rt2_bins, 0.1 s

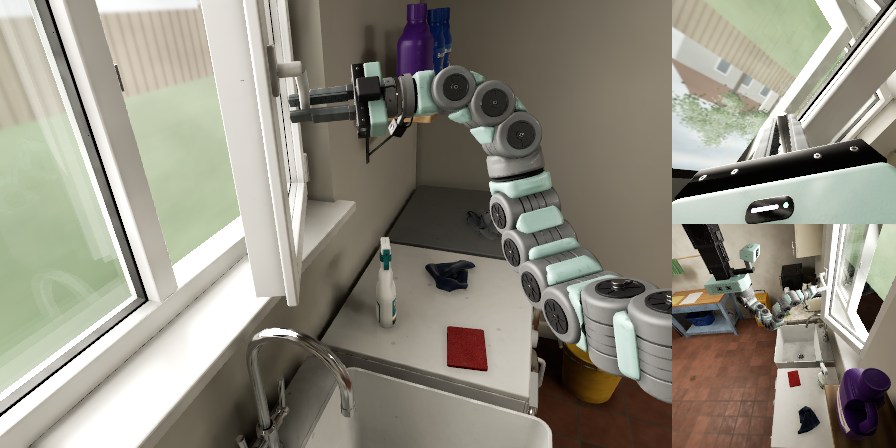R 768 -206 1549, 91 42 -4, -30 59 -75, 18. Base. Camera 421 413 1694, 38 -80 -46, -92 -39 -6

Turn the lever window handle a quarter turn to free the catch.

0 130 124 137 104 117 128 254 128 128 128
